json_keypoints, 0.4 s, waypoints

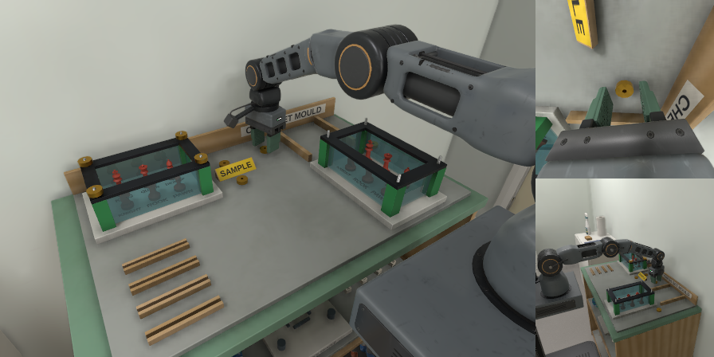R 696 16 40, 0 0 -100, 97 26 0, 43. Base. Camera 11 418 495, 70 -41 -58, -52 -85 -1
{"arm": {"points": [696.0, 15.6, 159.6, 665.9, 7.9, 39.5, 726.9, 24.3, 39.7]}, "base": [0.0, 0.0, 0.000]}

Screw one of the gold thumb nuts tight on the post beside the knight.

{"arm": {"points": [695.5, 15.6, 151.0, 665.8, 7.9, 30.7, 726.8, 24.3, 31.2]}, "base": [0.1, 0.0, 0.000]}
